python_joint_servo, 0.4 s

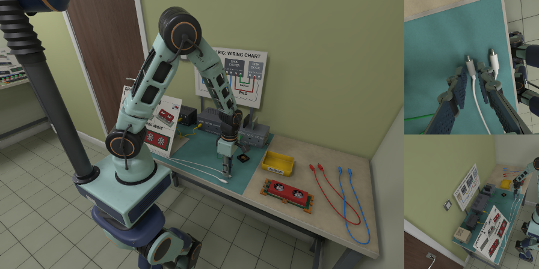R joints 58 27 21 129 -22 27 69, 316 -234 885, 0 0 -100, -100 -3 0, 20. Torso joints 382. Base. Camera -301 -499 1527, 70 45 -56, 53 -85 -2
arm.servo_j([1.017, 0.477, 0.374, 2.249, -0.384, 0.470, 1.206])
arm.gripper.move(0.020)
torso.move(0.382)
base.move(0.000, 0.000, 0.000)

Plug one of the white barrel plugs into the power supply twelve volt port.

arm.servo_j([0.982, 0.516, 0.339, 2.249, -0.410, 0.429, 1.235])
